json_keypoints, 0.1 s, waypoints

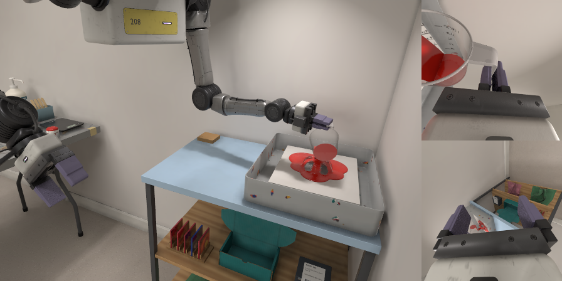R 322 -420 209, 65 22 -73, -69 -24 -68, 94. L 591 286 248, 100 4 -6, 7 -14 99, 6. Base. Camera 853 -590 518, -60 70 -38, 75 66 3
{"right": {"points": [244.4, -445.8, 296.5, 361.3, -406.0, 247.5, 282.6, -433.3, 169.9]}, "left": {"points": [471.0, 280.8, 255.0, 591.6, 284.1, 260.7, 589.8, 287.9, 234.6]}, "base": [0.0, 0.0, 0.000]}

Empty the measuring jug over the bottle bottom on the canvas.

{"right": {"points": [243.9, -444.9, 296.8, 360.8, -405.1, 247.8, 282.0, -432.5, 170.2]}, "left": {"points": [467.2, 287.4, 255.0, 587.4, 291.4, 260.8, 586.6, 293.4, 240.6]}, "base": [0.1, 0.3, 0.000]}
